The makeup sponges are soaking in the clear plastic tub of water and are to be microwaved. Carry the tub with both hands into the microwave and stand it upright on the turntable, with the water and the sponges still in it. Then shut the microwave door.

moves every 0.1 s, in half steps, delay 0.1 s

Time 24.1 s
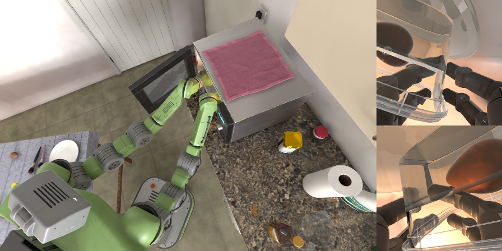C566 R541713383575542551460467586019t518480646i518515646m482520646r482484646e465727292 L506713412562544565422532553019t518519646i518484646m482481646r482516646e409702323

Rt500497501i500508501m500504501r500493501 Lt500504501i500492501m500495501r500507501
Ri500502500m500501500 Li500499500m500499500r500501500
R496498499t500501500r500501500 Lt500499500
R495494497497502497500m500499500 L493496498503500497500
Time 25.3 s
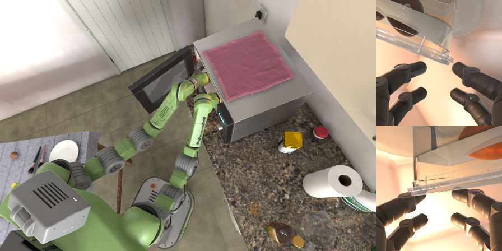C566 R539701380582528550453484587030t518477647i518523647m482523647r482477646e463728291 L502701409566532568425534556030t518523647i518477647m482477647r482523647e407712321

R462476489499496488500 L453474471499502496500
R456482489499498488500 L444474467
R449486489497500490500 L439470465499502498500
R444488484498500492500 L436462463498502499500
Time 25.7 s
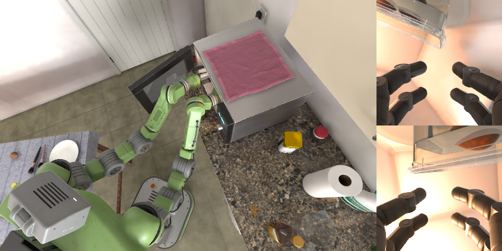C566 R530697378583522552449489586030t518477647i518523647m482523647r482477646e458731289 L492696402567531567426536557030t518523647i518477647m482477647r482523647e403720319

R437490482500500494500 L435452466495500497500
R436492478500500494500 L437440467493498498500
R433492474500500494500 L440432468491498498500
R430492469500500494500 L438424471489498499500
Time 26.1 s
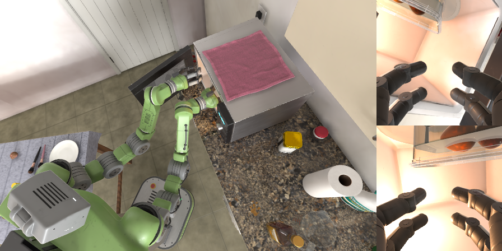C566 R517695374584518552448492585030t518477647i518523647m482523647r482477646e451735287 L479685395568532566427540556030t518523647i518477647m482477647r482523647e399723318

R429494465 L435418474489496499500
R427496457499500496500 L432414479487496499500
R425496452501500496500 L427418484485496498500
R424496441 L417426491484496496500
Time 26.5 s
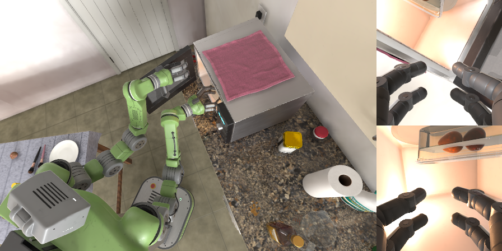C566 R502694365584515553448494585030t518477647i518523647m482523647r482477646e443740281 L465667390567537565426545550030t518523647i518477647m482477647r482523647e398714322

R426496433501500498500 L409438499482498494500
R431498421501498498500 L401454510481498493500
R437498411501498498500 L396474515481496491500
R444498405502498499500 L397494517479496491500
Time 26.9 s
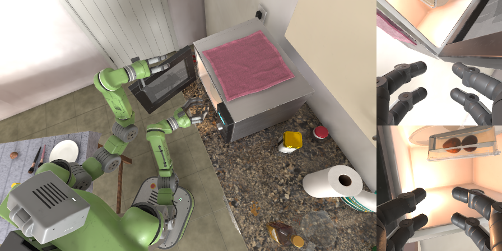C566 R486693350583512554446494584030t518477647i518523647m482523647r482477646e436746271 L444656390567541561428555542030t518523647i518477647m482477647r482523647e389703330

R451498401502498499500 L399512518477498490500
R461498399502496499500 L407530514476498488500
R470498402502496499500 L419542507478496487500
R481498414502498499500 L443546495479496485500
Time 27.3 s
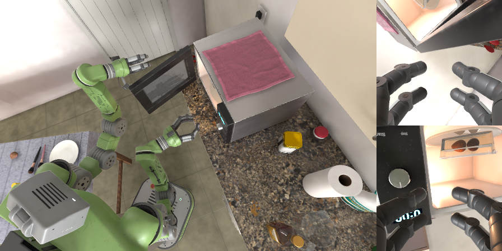C566 R475693326581510558443493582030t518477647i518523647m482523647r482477646e432753252 L421661394570545555433569528030t518523647i518477647m482477647r482523647e370706338

R490500432502500501500e505510449 L465540486482496486500
R495500458e505504465 L484528486487498489500
R498500476 L496518486490498492500
R499500488500500500500 L500508492
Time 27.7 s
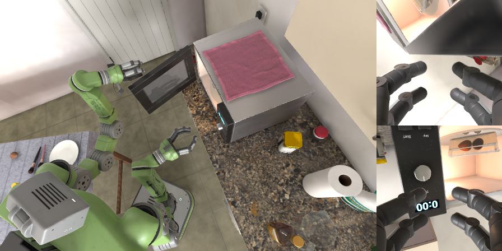C566 R474693316580510559442492581030t518477647i518523647m482523647r482477646e433754245 L416668391573544552439577519030t518523647i518477647m482477647r482523647e365713338

hold
hold
hold
hold
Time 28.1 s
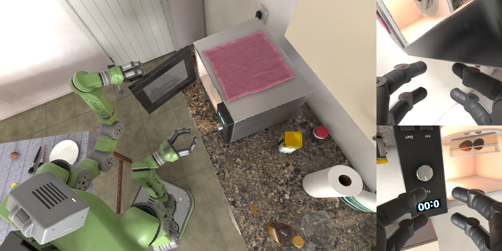C566 R473693315580510559442492581030t518477647i518523647m482523647r482477646e433754244 L416669391573545552440578518030t518523647i518477647m482477647r482523647e364714337

L501500498
R501500498 L503498497
hold
hold
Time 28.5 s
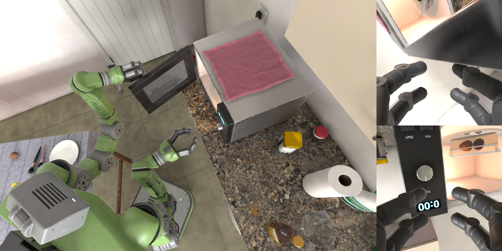C566 R474693315580510559442492581030t518477647i518523647m482523647r482477646e433754244 L417668391573545551440578518030t518523647i518477647m482477647r482523647e365714337

L501500496
L505500488499500496500
L511502478494500491500
L525506460488498487500
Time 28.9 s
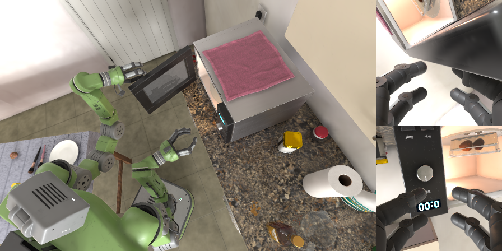C566 R474693315580510559442492581030t518477647i518523647m482523647r482477646e433754244 L418669389574544551442580516030t518523647i518477647m482477647r482523647e365715337

L541506444484496479500
L559506433483494474500
L569508432482492470500
L574510437481494468500
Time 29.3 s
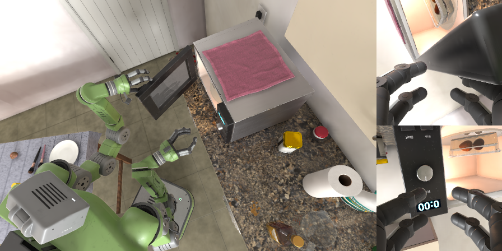C566 R474693315580510559442492581030t518477647i518523647m482523647r482477646e433754244 L430671376579535549458591503030t518523647i518477647m482477647r482523647e373723330

L576514443483494467500
L579516446484492469500
L584518449484492469500
L590520457486494471500
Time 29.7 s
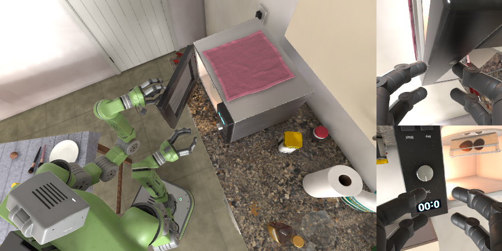C566 R474693315580510559442492581030t518477647i518523647m482523647r482477646e433754244 L447674364583523550480597489030t518522647i518477647m482477647r482523647e384734318

L597526466489496474500
L600526478490496480500
L602526487492496486500i500504499
L598522497494498491500i500508498
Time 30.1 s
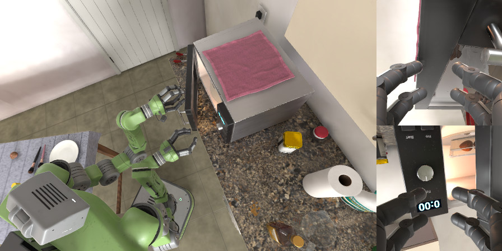C566 R474693315580510559442492581030t518477647i518523647m482523647r482477646e433754244 L469678359584513552497598481038t518522647i518469648m482477647r482523647e392740307

L589516501497500495500i500512498
L568504507499498496500i500505499
L548500508i500501500
L531498508i500498500
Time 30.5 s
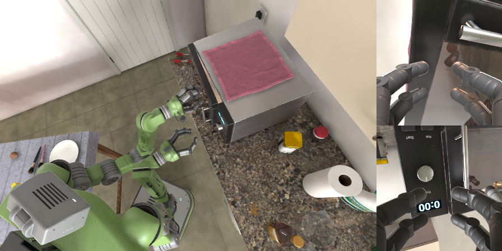C566 R474693315580510559442492581030t518477647i518523647m482523647r482477646e433754244 L486681360584512552500598479027t518522647i518479646m482477647r482523647e398738304

L523498508
L521498509
L523502510
L526504512i500495503
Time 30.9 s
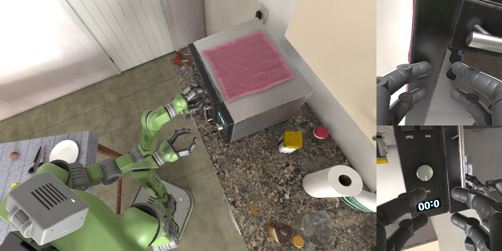C566 R473693315580510559442492581030t518477647i518523647m482523647r482477646e433754244 L489680362585511552500598479025t518523647i518482644m482477647r482523647e400736305

L526504512i500494504
L519504509i500493504
L519506507i500491505
R504502501 Li500489505
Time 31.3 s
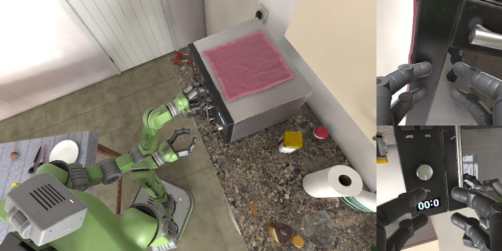C566 R473693315580510559442492581030t518477647i518523647m482523647r482477646e433755244 L491679362585511552500598479025t518524647i518483644m482477647r482523647e401735305

Li500488506
Rt500497500i500503500m500503500r500498500 L516508506t500501499i500483505m500498499r500503500
Rt500492500i500508500m500508500r500492500 L507508502499498502500t500507499i500475505m500492500r500509500
Rt500487500i500513500m500514500r500487500 L491508496t500515499i500465504m500486500r500514500
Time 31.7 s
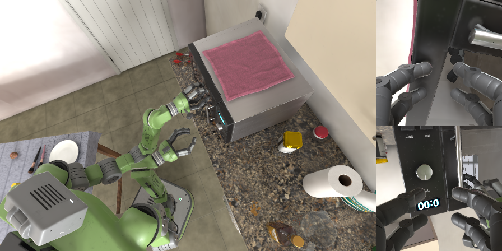C566 R473693315580510559442492581036t518474647i518525647m482525647r482475646e433754244 L490680362585511551500598479029t518526646i518481645m482475646r482525647e400736305

Rt500488500i500512500m500513500r500487500 L459502486t500513500i500463502r500512500
R501500498 L429498473t500507500i500468499m500492500
Rr500496500 L410496466i500498499
R493496498m500501500 L407496469i500513499
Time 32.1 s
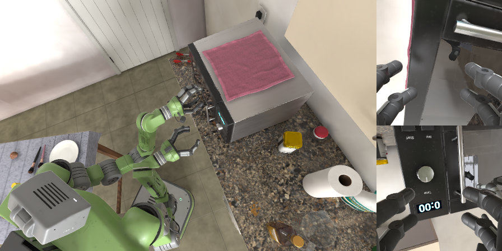C566 R475693315580510559442492581058t518463647i518536647m482537647r482463647e433755244 L481681358585512552500598479077t518538646i518445647m482464647r482536647e397739304

L430498477i500516500r500501500
L457500487i500511500
Li500505500
L495498497
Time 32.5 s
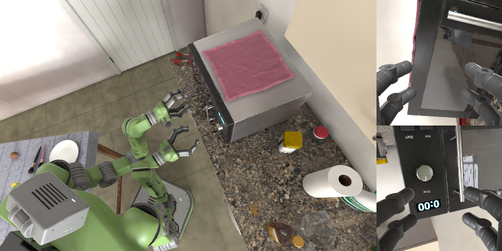C566 R474693315580510559442492581059t518462647i518537647m482538647r482463647e433754244 L468681354585512552500598479061t518538646i518461647m482463647r482537647e391744303

hold
hold
hold
hold
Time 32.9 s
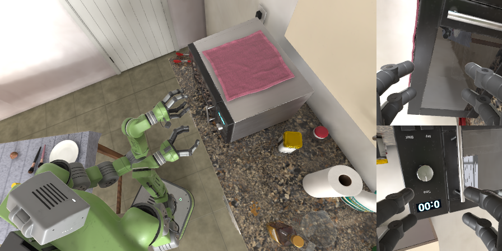C566 R474693315580510559442492581059t518462647i518537647m482538647r482463647e433754244 L468681354584512552500598479060t518538646i518462647m482463647r482537647e391744303

hold
L496498499
hold
hold
